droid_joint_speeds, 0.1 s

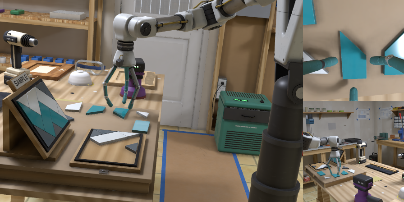R joints 38 60 -57 109 63 -85 83, 490 -361 80, -1 0 -100, 76 -65 0, 67, tips 0 -40 199, 35 20 200, -34 20 199. Torso joints 488. Base. Camera 450 1139 534, -4 -96 -28, -100 2 9

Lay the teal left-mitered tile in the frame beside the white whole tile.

[-0.11, -0.03, -0.01, -0.08, -0.07, 0.20, -0.02, 0.61, 0.000, 0.000, 0.000, 0.000, 0.000, 0.000, 0.000, 0.000, 0.000, 0.000, 0.000, 0.000, 0.00]
